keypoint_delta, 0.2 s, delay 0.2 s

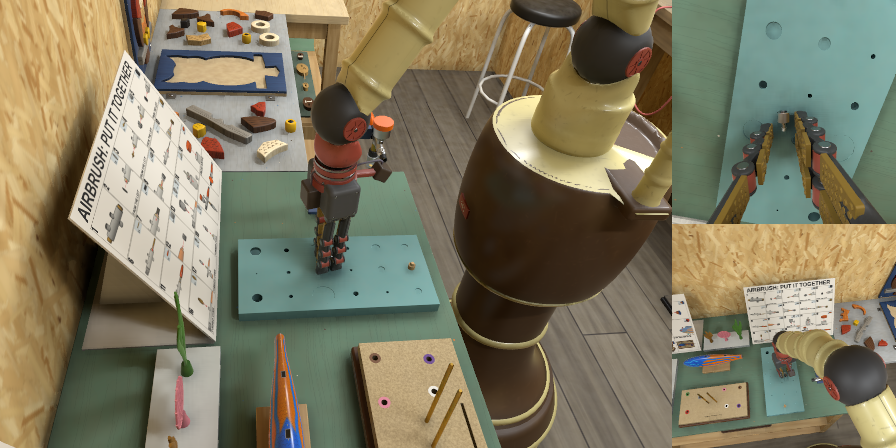R 46 671 639, 0 100 -1, 40 -1 -92, 25. Base. Camera 713, 7 68 73, 100 -10 0

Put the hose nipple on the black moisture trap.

R500500500511499477491500523 B500500500
